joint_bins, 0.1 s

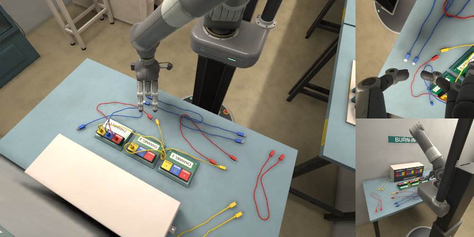R joints -22 48 -64 142 -87 -46 57, 329 -216 128, 3 -7 -100, 88 47 0, 25, tips 0 -25 157, 30 125 157, 0 23 160, -30 124 157. Torso joints 902. Base. Camera 778 136 839, -44 -20 -87, -43 90 1

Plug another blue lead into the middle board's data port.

132 130 130 129 132 129 142 43 128 128 128 128 128 128 128 128 128 128 128 128 128 128 128 128
